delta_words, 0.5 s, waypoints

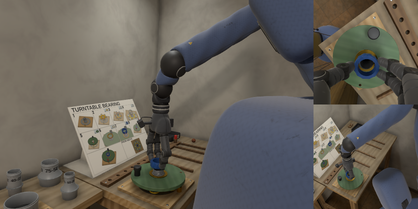R 20 312 725, 0 100 0, -36 1 93, 47, tips 0 -35 176, 15 35 178, -15 35 178. Base. Camera 417, 1 15 99, 100 -4 0

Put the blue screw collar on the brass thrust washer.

R right 1 down 13 tipaway 0 close 15t500520494i500483496m500484496
